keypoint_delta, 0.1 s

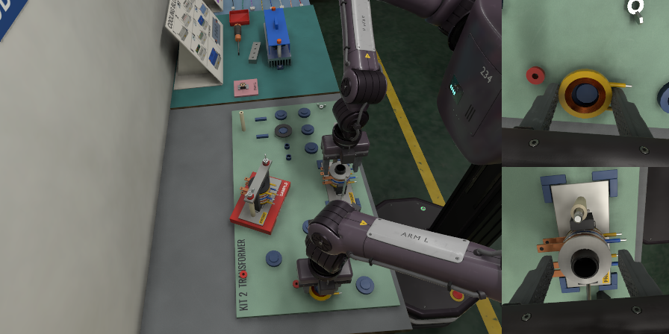R 178 793 591, 1 100 0, 100 -1 5, 70. L 91 844 286, 0 100 0, 100 0 5, 57. Base. Camera 1659, -7 79 61, 100 9 0

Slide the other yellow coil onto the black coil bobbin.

R499482502499500499499500498 L501481504491501499508501500
